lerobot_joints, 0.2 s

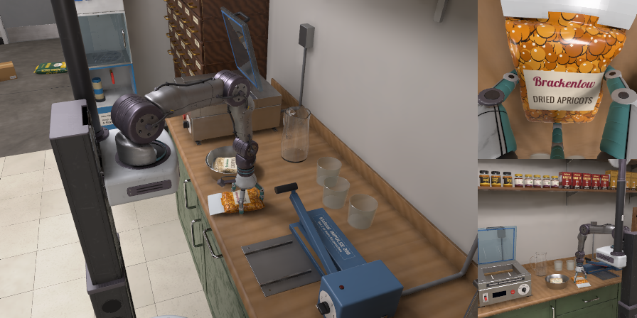R joints -20 84 90 5 -33, 398 125 16, 2 1 -100, 60 80 2, 104, tips 0 -56 123, 58 33 122, -46 27 123. Torso joints 891. Camera 0 -934 939, 28 79 -55, 94 -33 0
{"j1.pos": -20.1, "j2.pos": 83.5, "j3.pos": 90.0, "j4.pos": 5.1, "j5.pos": -33.1, "grip.pos": 87, "thumb_x.pos": 0.0, "thumb_y.pos": -55.6, "thumb_z.pos": 123.4, "index_x.pos": 57.7, "index_y.pos": 33.3, "index_z.pos": 122.0, "middle_x.pos": -46.4, "middle_y.pos": 26.8, "middle_z.pos": 123.0, "t1.pos": 891.1}

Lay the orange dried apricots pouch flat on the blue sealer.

{"j1.pos": -20.1, "j2.pos": 83.6, "j3.pos": 90.1, "j4.pos": 4.9, "j5.pos": -33.2, "grip.pos": 56, "thumb_x.pos": 0.0, "thumb_y.pos": -45.0, "thumb_z.pos": 124.9, "index_x.pos": 36.1, "index_y.pos": 20.8, "index_z.pos": 126.6, "middle_x.pos": -28.0, "middle_y.pos": 15.7, "middle_z.pos": 122.9, "t1.pos": 891.0}
